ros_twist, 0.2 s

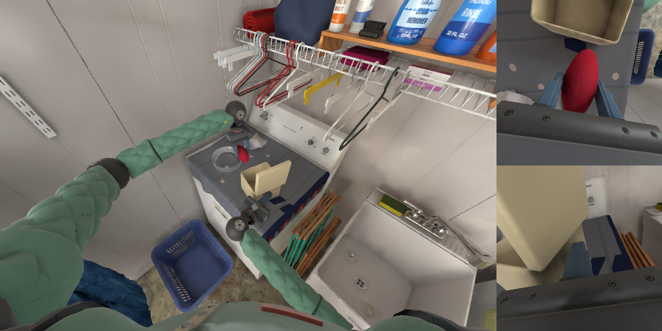R 589 -79 98, 78 -62 -9, -62 -78 0, 0. L 786 46 166, -12 -11 -99, -51 86 -4, 50. Head 1 47. Camera 142 4 780, 67 1 -74, 2 -100 0

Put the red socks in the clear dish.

right_twist: {linear: {x: 0.000, y: 0.000, z: 0.000}, angular: {x: 0.00, y: 0.00, z: 0.00}}
right_gripper: {position: 0.000}
left_twist: {linear: {x: 0.154, y: 0.146, z: -0.037}, angular: {x: -0.01, y: -0.09, z: 0.00}}
left_gripper: {position: 0.046}
head: {pan: 0.00, tilt: 0.00}
